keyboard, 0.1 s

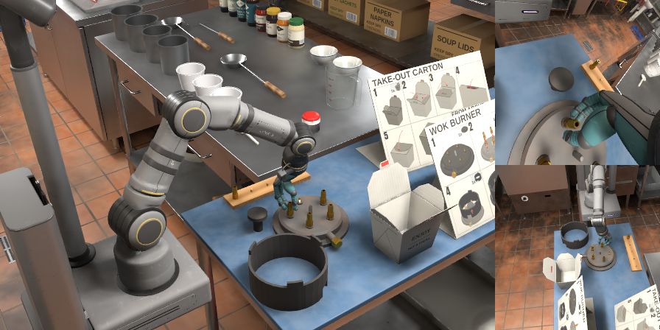R 63 953 1243, 24 93 -29, -58 38 72, 24, tips 12 21 104, 20 57 105, 5 58 105. Base. Camera 1906, -3 55 83, 100 5 0

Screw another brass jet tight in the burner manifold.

> q10 x1 thumb 0 2 0 index 0 -2 0 middle 0 -2 0
